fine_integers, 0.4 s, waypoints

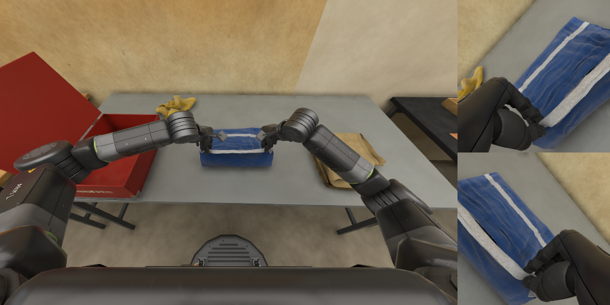R 462 -149 120, -4 -2 -100, 95 29 -4, 0, tips 15 38 125, 21 51 126, 2 50 125, -13 47 122, -28 49 110. L 455 83 120, -4 1 -100, -97 22 4, 0, tips 15 -35 125, 21 -50 125, 7 -51 126, -12 -47 122, -28 -49 109. Base. Head 0 52. Camera 69 -1 600, 61 0 -79, 0 -100 0
46188,-14901,12039,-18521,-25090,569,0,1506,3751,12464,2140,5091,12585,228,4967,12473,-1276,4718,12172,-2798,4905,10952,45530,8312,12037,19415,-24338,-512,15,1531,-3508,12504,2117,-4950,12540,662,-5096,12553,-1240,-4703,12199,-2799,-4891,10875,0,0,0,11,8997

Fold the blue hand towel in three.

47204,-14838,11483,-18445,-24983,720,0,2102,7949,10044,1828,2585,11283,487,3905,11852,-1275,4790,12170,-2786,4941,10950,46552,8364,11501,19352,-24263,-630,0,2077,-7808,10119,1819,-2641,11325,477,-3930,11919,-1241,-4703,12201,-2788,-4932,10873,7850,433,17,8,8979
